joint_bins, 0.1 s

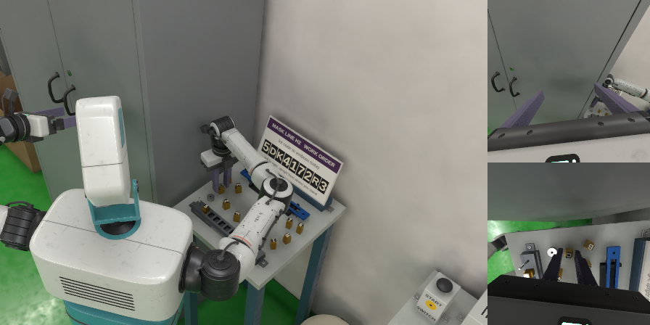R joints 82 17 -84 64 -98 90 1, 569 -109 36, 0 0 -100, 72 -69 0, 30. L joints 31 72 30 142 92 -82 -126, 391 256 405, 85 -38 -37, -26 -90 34, 128. Torso joints 360. Base. Camera -613 -406 1405, 68 13 -72, 24 -97 5

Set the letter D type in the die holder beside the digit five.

127 128 128 127 128 128 126 60 128 128 128 128 128 128 128 255 128 128 128 128
